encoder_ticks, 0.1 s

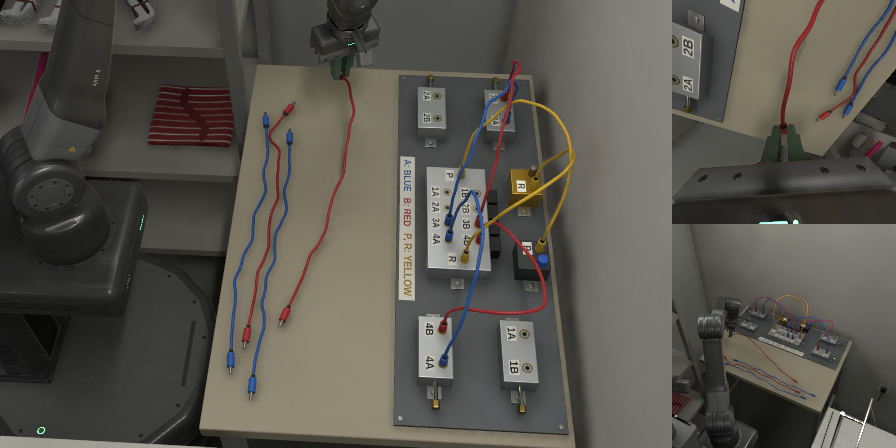R joints -31 36 70 11 74 91, 540 257 905, -9 16 -98, -89 -45 0, 9. Torso joints 329. Base. Camera 584 -811 1948, -3 57 -82, 100 5 0
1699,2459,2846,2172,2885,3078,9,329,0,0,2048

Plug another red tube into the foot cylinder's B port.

1679,2480,2814,2084,2900,3056,0,329,0,0,2048
